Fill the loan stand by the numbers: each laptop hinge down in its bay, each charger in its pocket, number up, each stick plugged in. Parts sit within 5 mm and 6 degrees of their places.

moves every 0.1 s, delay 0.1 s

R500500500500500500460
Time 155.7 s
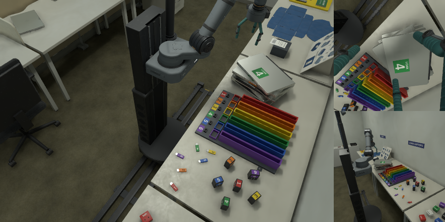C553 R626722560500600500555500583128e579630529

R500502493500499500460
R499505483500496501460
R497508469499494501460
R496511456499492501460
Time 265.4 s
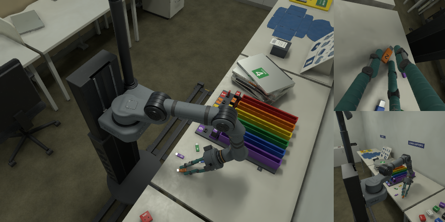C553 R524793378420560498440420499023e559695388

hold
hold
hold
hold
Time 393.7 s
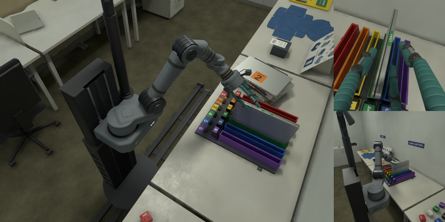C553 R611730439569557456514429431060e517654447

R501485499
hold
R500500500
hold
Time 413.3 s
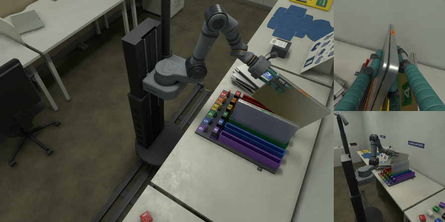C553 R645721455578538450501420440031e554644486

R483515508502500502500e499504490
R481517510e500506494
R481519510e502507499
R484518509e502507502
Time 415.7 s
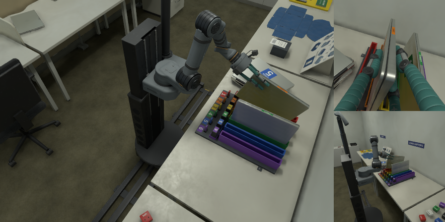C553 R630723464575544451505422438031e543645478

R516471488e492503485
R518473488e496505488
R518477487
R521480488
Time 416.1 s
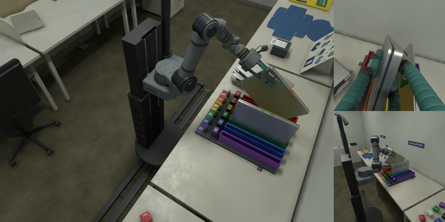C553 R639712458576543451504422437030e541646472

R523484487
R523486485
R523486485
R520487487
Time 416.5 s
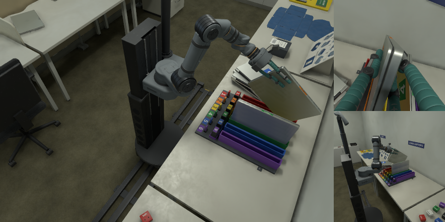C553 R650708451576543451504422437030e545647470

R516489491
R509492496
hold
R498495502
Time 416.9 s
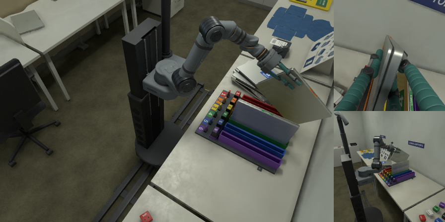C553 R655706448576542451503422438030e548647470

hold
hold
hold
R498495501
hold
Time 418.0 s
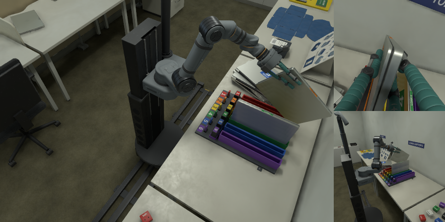C553 R655706448576542451503422438030e548648470

R516502490
R510507494498501498500
R497511502
R486512510
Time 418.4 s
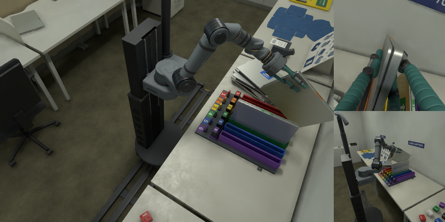C553 R660710445576540450501421439030e554650470

R479512514
R477515513
R477515513
R477514514
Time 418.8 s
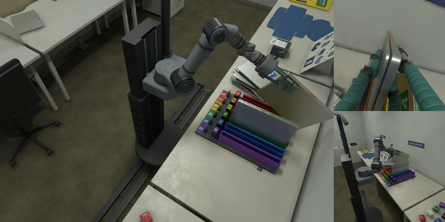C553 R653715450578538450500420440031e551650472

R478513514
R479515513
R479516512
R479517512
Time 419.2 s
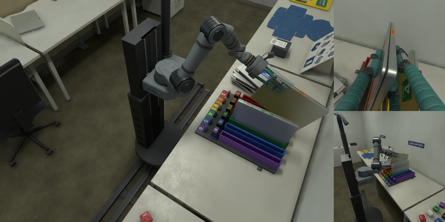C553 R643723456577538450500420439031e549651476

R482517511501500502500
R484516510
R487514507
R489512506
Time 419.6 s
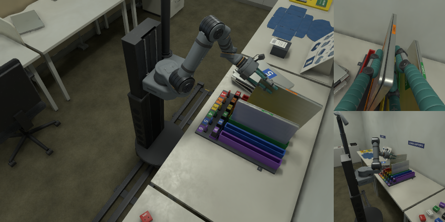C553 R636729461577539450501420439031e550652480

R490512505
R490511506
R488509507
R485505509e494501506
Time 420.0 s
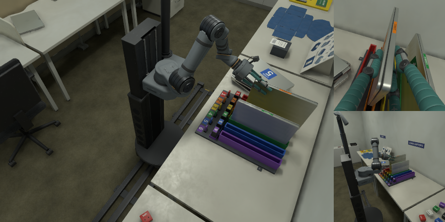C553 R632734463577539450501421439031e551654484

R482502511e491499506
R480499511e489497505
R481498511
R484497510
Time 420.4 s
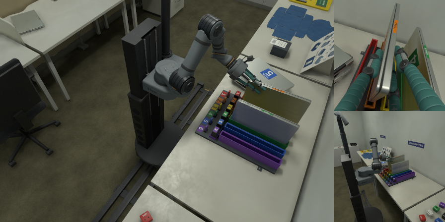C553 R625735467576541450502421438031e547653486

R489497508
R493497506
hold
hold
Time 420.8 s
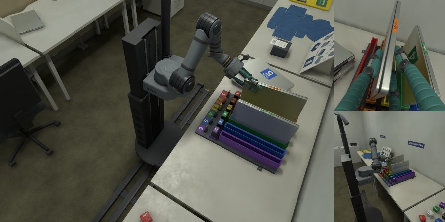C553 R623735469577540450501421439030e547653488

R500501500503500503500
R504504498504500506500
R507508496505500507500
R506512497505500507500
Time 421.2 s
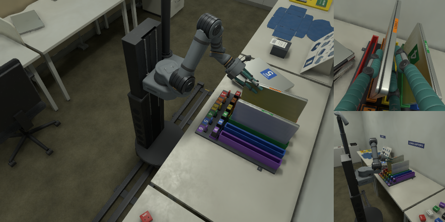C553 R625738467574546451506423436030e548652484

R502514498504500505500
R499514501502499503500
R497511502501500503500
R497507502501500503500
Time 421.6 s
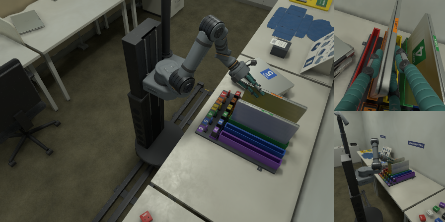C553 R628745466571554454511427432030e551654483

R496503503
R497500501
hold
R499498500
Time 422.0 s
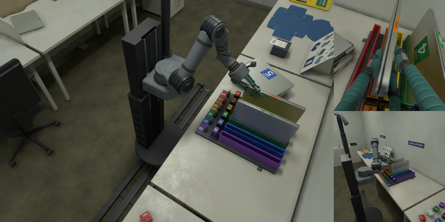C553 R627747466570555454512428432030e551654484

R499499500501500500529
hold
hold
R500501499500500501500
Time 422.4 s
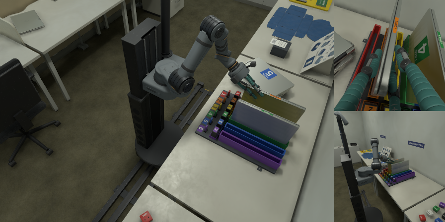C553 R627746466570555455512428431041e551654483

hold
hold
hold
hold
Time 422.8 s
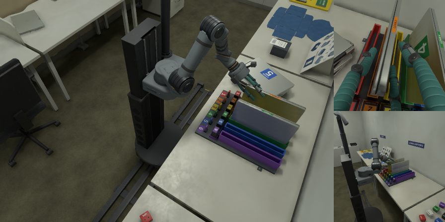C553 R627746466570556455513428431060e551654483

hold
hold
R501501500
hold
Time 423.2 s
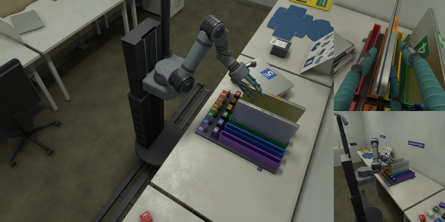C553 R627746466570556455513428431060e551654483

hold
R500500500
hold
hold
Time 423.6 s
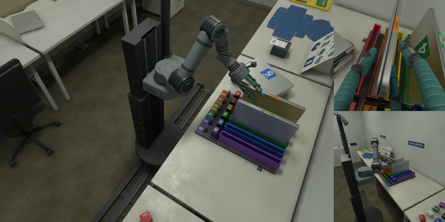C553 R627747466570556455513428431060e551654483

hold
hold
hold
hold
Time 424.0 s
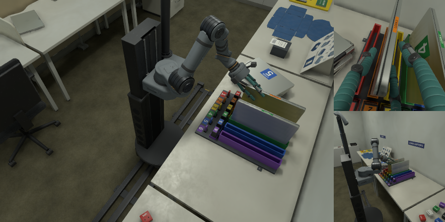C553 R627747466570556455513428431060e551654483

hold
hold
hold
R500487500
R500473500
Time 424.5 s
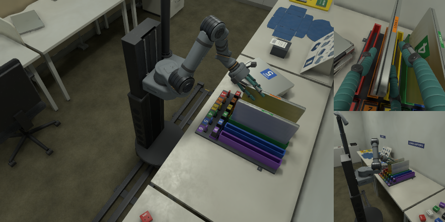C553 R627746466570556455513428432060e550653482

R499460500
R500454500
R500460501
R500471500
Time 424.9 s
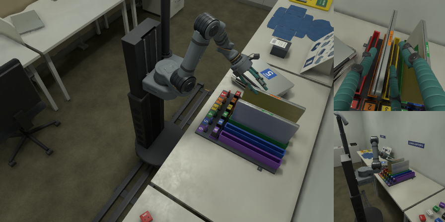C553 R627727466570556455513429431060e540645475

R501485499
R501495500
R500500500
hold
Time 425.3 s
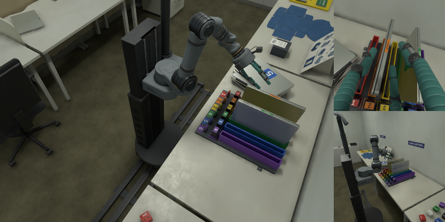C553 R627723466570556455513429431060e538645473

B500501500
B500507500
B500517500
B500529500
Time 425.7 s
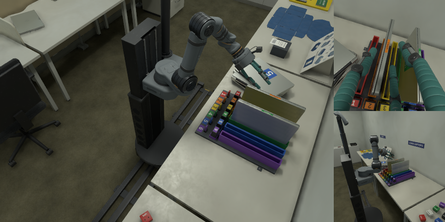C553 R628723467570556455513429431060e539645476

B500540500
B500550501
B500557501
B500561501
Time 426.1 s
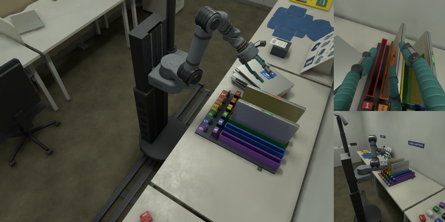C553 R640723486570556455513428431060e551645493

B500564500
B500564500
B500562500
B500558501
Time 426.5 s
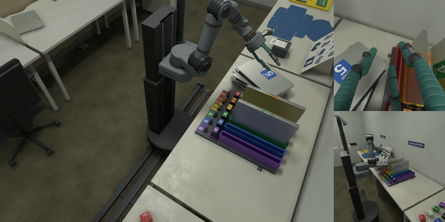C553 R653723507570556455513428431060e566645517

B500551501
B500543500
B500533500
B500521500
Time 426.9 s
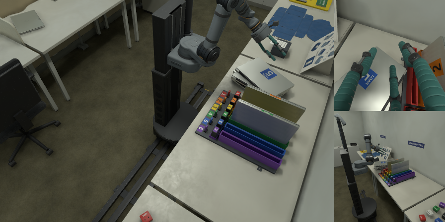C553 R665723526570556455513428432060e577645534

B500510500
hold
hold
hold
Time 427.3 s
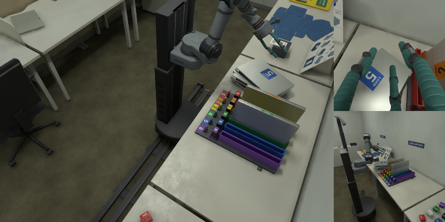C553 R667723529570556455513428431060e578645536

hold
hold
hold
hold
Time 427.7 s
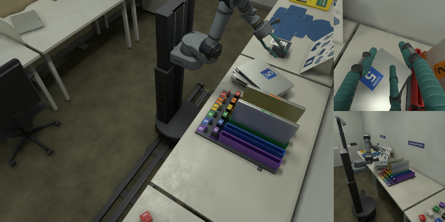C553 R667723529570556455513428431060e578645536

R500502500499501502500
R499504499498502504500
R498506497496503508500
R497508495495504511500
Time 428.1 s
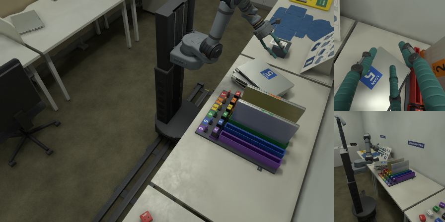C553 R667725528563560451517427434060e581645537

R497509494494504513500
R497510494493503514500
R497509494493503514500
R496509494493504514500
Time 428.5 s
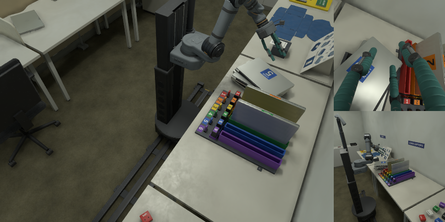C553 R665729525547566441529426440060e588647542

R496507495494503511500
R498505497496502508500
hold
R499501499
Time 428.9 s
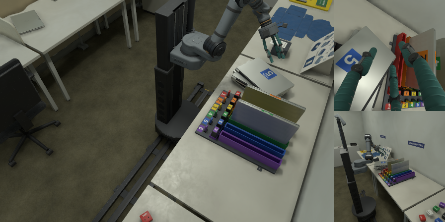C553 R664731524539567437535426443060e594648545

hold
hold
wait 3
R500499499
hold
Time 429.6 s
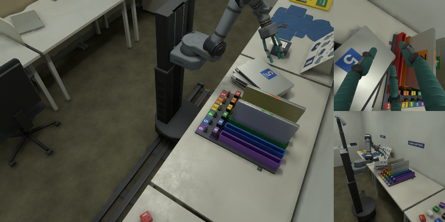C553 R664731524539567437535426443060e593648545

hold
hold
R506509492
R512518482499500500500
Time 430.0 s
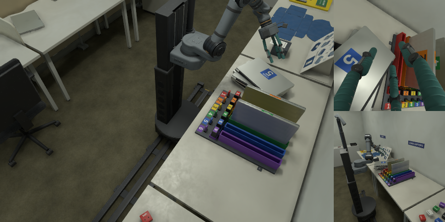C553 R666733521539567437535426443060e595649545

R519527472
R522532467500500500500
R523535465
R524535465
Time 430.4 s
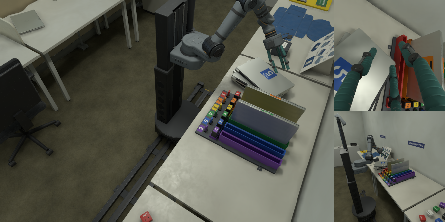C553 R674745509538567436535426443060e605655542

R524535464
R523535465500500499500
R521535468
R518535473
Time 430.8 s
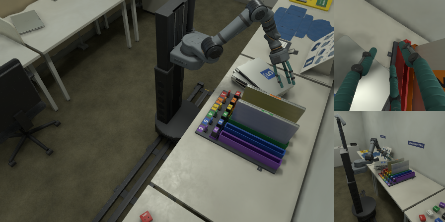C553 R685763492538567436535426443060e618667535

R510530485
R502523499e506520498
R494512512
R488504519
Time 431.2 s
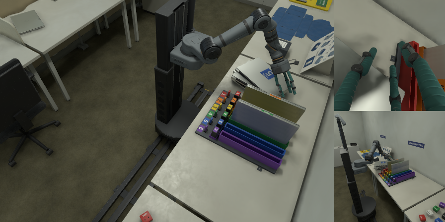C553 R685771492538567436534425443060e622675534

R484501526
R481501533
R480501537
R480502536
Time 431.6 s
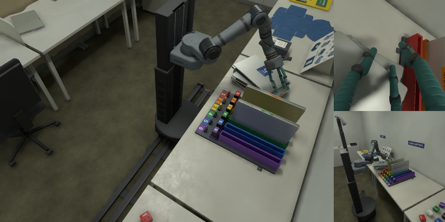C553 R678771504539566436534425443059e618672542

R480502535
R479502535
R480503534
R482501531
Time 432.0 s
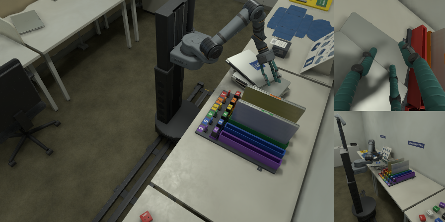C553 R669771518539566436534425443059e615671553

R488493520
R495485510
R495482512498500499500
R492484523495500497500
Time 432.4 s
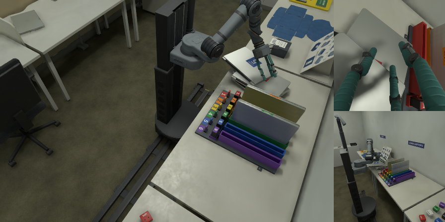C553 R665765526540564435534424445060e611666557

R486491538492500496500
R482496547490501495500e495516551
R481499550489501494500e494522556
R481499550489500494500e493523558
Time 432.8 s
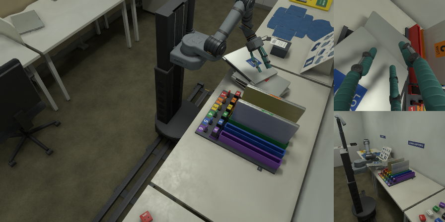C553 R659763544544553427528415455060e608672577

R480499551489500494500e491524558
R480500551489500494500e489527557
R480500551489500494500e488531555
R480499551489500494500
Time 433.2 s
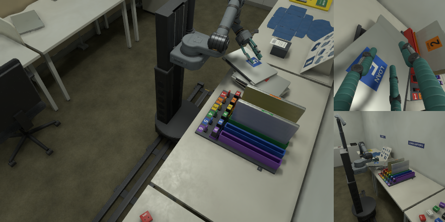C553 R649763569549534419518406472060e603683602

R481500550490500494500
R481502551490500494500
R481503551490500494500
R481504551489499493500
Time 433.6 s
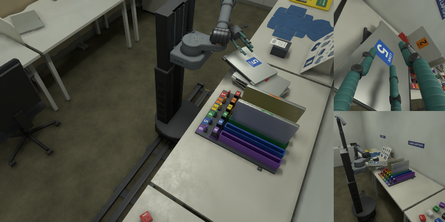C553 R641763589550519416511402485060e597697625

R480505550489499493500
R481506548490499494500
R486505538493499496500
R490504526495499497500
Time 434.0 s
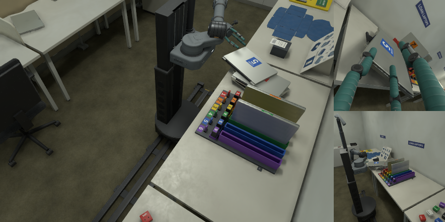C553 R634766609551502414502400499060e590712644

R496502512
R499501504
R501500500500500500500
hold
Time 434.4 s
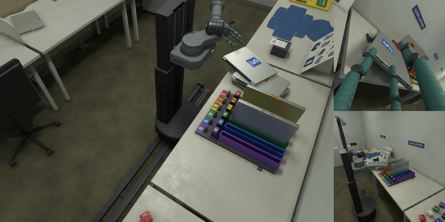C553 R632766612551499414500400501060e589715647

hold
R499513500
R499526499
R502530496e501526504
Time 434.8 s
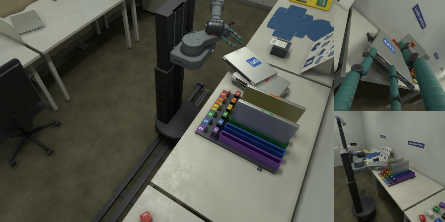C553 R632772612551499414500400502060e588721648

R506527490501500500500
R514516478
R521505466
R524500460
